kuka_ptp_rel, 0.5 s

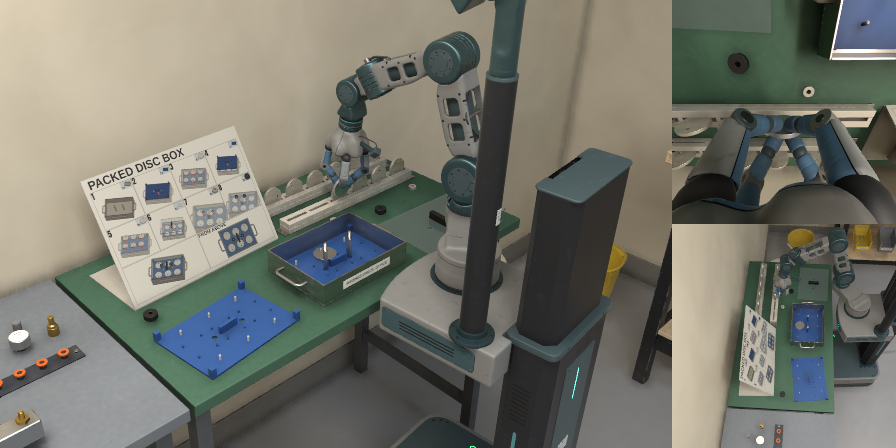R joints 57 -61 10 115 2 47 -37, 526 -120 101, 15 -1 -99, 76 64 11, 10, tips 0 -15 156, 14 0 156, 0 14 156, -14 0 156. Torso joints 579. Base. Camera -651 1220 1022, 57 -64 -51, -74 -67 0

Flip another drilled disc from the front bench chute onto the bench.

PTP_REL {A1 21.76, A2 -6.66, A3 -9.68, A4 17.05, A5 -4.91, A6 -22.01, A7 -11.83}
GRIP(0.0)
